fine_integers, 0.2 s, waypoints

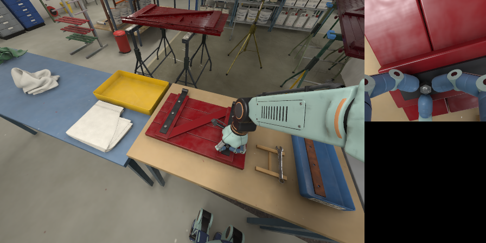R 346 181 47, 0 0 -100, 77 -64 0, 18, tips 0 -17 132, 15 9 132, -14 8 132. Base. Camera 40 244 582, 52 27 -81, 46 -89 0
34649,18112,4728,-28463,-13268,68,1834,0,-1718,13230,1504,908,13219,-1444,849,13186,0,0,0

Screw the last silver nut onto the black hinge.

34668,18125,4759,-24072,-20195,70,1912,0,-1707,13226,1455,876,13214,-1439,897,13194,-6,-3,0
